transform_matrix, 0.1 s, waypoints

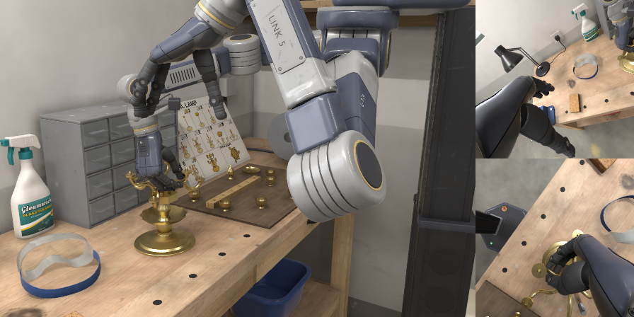R 481 48 180, -34 -62 -71, 5 74 -67, 5, tips 15 36 124, 24 56 126, 6 55 125, -10 43 56, -22 41 51. L 322 374 413, 0 0 -100, -100 0 0, 96, tips 15 12 123, 21 -106 124, 4 -106 125, -13 -107 122, -28 -104 102. Base. Camera 47 1016 536, 27 -92 -28, -96 -28 0
right matrix: -0.940 0.052 -0.337 0.481 0.264 0.737 -0.623 0.048 0.215 -0.674 -0.706 0.180; gripper: 0.005; thumb: 0.015 0.036 0.124; index: 0.024 0.056 0.126; middle: 0.006 0.055 0.125; ring: -0.010 0.043 0.056; little: -0.022 0.041 0.051
left matrix: 0.000 -1.000 -0.003 0.322 -1.000 0.000 -0.003 0.374 0.003 0.003 -1.000 0.413; gripper: 0.096; thumb: 0.015 0.012 0.123; index: 0.021 -0.106 0.124; middle: 0.004 -0.106 0.125; ring: -0.013 -0.107 0.122; little: -0.028 -0.104 0.102
base: 0.000 0.000 0.000

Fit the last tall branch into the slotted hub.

right matrix: -0.940 0.052 -0.336 0.481 0.264 0.736 -0.623 0.048 0.215 -0.675 -0.706 0.173; gripper: 0.000; thumb: 0.015 0.046 0.121; index: 0.023 0.052 0.124; middle: 0.006 0.049 0.122; ring: -0.009 0.041 0.057; little: -0.021 0.041 0.052
left matrix: 0.000 -1.000 -0.002 0.322 -1.000 0.000 -0.002 0.374 0.002 0.002 -1.000 0.413
